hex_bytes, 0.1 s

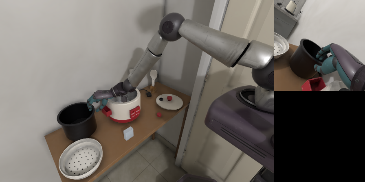R -241 473 578, -52 85 -11, -83 -53 -18, 24, tips 15 27 124, 24 66 125, 6 66 125, -10 40 66, -21 40 59. Camera 1401, -1 53 85, 100 1 0

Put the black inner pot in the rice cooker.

7FF807804800800800D588008128008007E88008007E7800800800800800800800
